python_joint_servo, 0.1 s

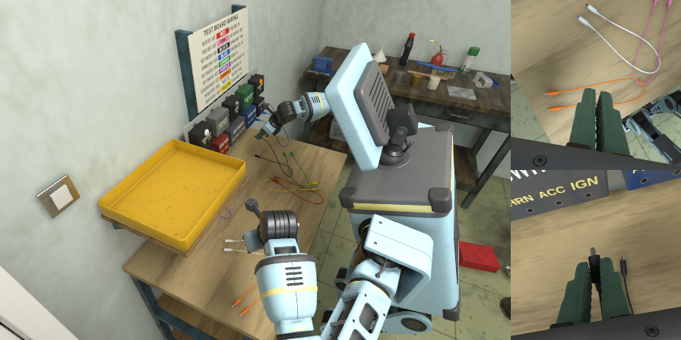R joints 116 52 -95 96 62 -60 51, 656 -307 166, 62 1 -79, 1 -100 0, 11. L joints 118 88 -65 140 -74 83 -164, 352 299 276, 34 -28 -90, -64 -77 0, 4. Torso joints 428. Base. Camera 143 738 981, 34 -67 -66, -89 -46 1
right.servo_j([2.025, 0.914, -1.653, 1.671, 1.081, -1.047, 0.893])
right.gripper.move(0.011)
left.servo_j([2.056, 1.527, -1.131, 2.447, -1.299, 1.441, -2.866])
left.gripper.move(0.004)
torso.move(0.428)
base.move(0.000, 0.000, 0.000)

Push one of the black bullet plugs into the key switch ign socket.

right.servo_j([2.027, 0.871, -1.641, 1.582, 1.120, -1.031, 0.826])
right.gripper.move(0.000)
left.servo_j([2.058, 1.526, -1.129, 2.445, -1.298, 1.444, -2.865])
left.gripper.move(0.007)
